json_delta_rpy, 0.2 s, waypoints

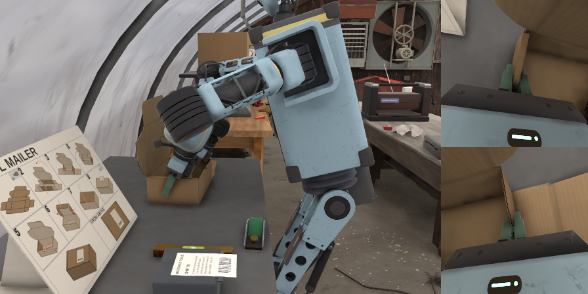R 403 -49 29, 55 2 -83, 3 -100 0, 2. L 398 194 43, 44 0 -90, 4 -100 2, 10. Base. Camera 46 1244 446, 17 -96 -24, -98 -17 0

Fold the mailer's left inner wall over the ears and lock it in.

{"right": {"position": {"x": 0.1, "y": -0.2, "z": -9.3}, "rotation": {"roll": 0.1, "pitch": -0.8, "yaw": 0.2}, "grip": 0.01}, "left": {"position": {"x": 1.0, "y": 1.7, "z": -5.9}, "rotation": {"roll": 0.5, "pitch": 0.6, "yaw": 0.1}, "grip": 0.07}, "base": {"forward": 0.2, "left": 0.0, "turn_left": 0.0}}
